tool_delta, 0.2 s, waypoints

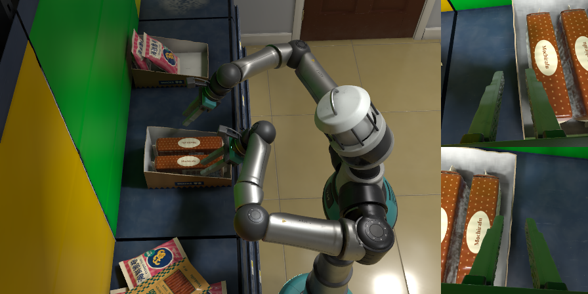R -146 1310 1052, -59 81 -1, -2 0 100, 27. L -86 1320 872, -73 69 -1, -2 0 100, 27. Camera 2643, -2 81 58, 100 3 0

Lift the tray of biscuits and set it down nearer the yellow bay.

R483532450500500500552 L491469448500493500552
